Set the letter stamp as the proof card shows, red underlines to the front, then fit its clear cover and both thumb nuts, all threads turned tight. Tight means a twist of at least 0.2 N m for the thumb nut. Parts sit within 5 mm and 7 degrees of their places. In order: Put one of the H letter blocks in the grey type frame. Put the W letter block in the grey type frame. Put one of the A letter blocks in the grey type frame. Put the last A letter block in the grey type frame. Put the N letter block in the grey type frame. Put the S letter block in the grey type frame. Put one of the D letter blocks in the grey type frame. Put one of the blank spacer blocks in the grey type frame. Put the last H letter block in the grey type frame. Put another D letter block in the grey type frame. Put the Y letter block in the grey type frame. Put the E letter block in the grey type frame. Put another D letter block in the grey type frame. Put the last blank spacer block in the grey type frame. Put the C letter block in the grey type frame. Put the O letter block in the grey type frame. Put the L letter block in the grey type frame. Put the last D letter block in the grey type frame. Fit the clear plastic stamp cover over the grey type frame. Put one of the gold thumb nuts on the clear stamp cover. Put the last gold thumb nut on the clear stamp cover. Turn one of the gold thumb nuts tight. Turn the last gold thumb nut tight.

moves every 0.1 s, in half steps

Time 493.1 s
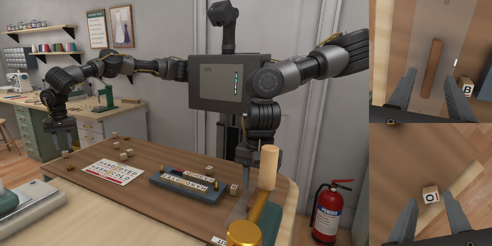C518 R369595472500600500407500464037e412512517 L543595390500600500415500553041e599504403

R498522498500500498500
R500524500
R500520498
R500514500
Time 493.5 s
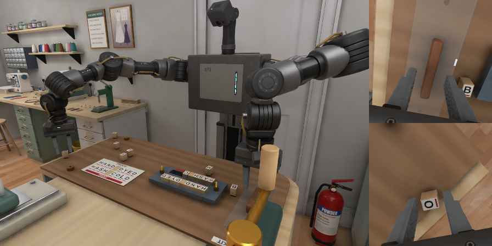C518 R369600472501600500407501464037e412516516 L543595390500600500415500553041e599504403

R500510500
hold
R500502500500500500484
hold
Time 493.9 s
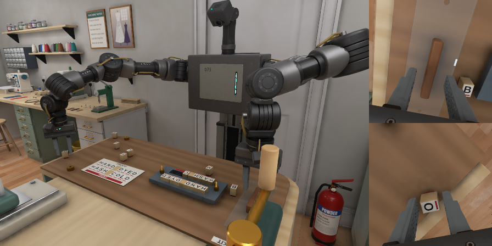C518 R369601472501600500407501464027e412517516 L543595390500600500415500553041e599504403

hold
hold
R500496500
R502484500500500500496
R504466499
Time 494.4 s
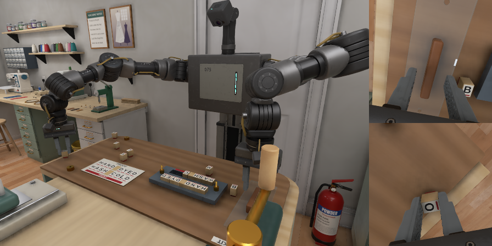C518 R369600472500600500407501464024e412516516 L543595390500600500415500553041e599504403

R518440496500510500500
R537424487498522502500
R571430475498540502500
R600452465498558500500e496454529
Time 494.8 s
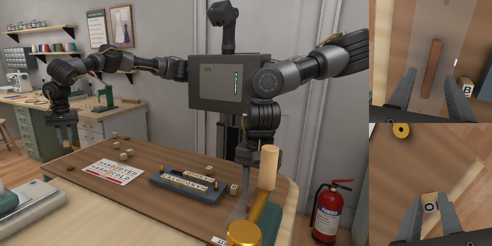C518 R376587469499600499402499478024e411506520 L543595390500600500415500553041e599504403

R621472456496570501500e502460516
R627486453496574501500e508470503
R631492453494576499500e515478488
R629494453494576499500e521480477
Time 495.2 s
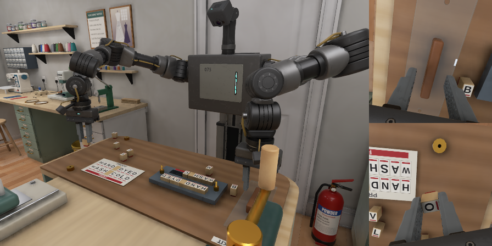C518 R401583460497600497404498528024e413500521 L543595390500600500415500553041e599504403

R633494453494578497500e530482464
R633496453494578497500e537484455
R631498453494578497500e542488450
R631500451492578497500e549494441
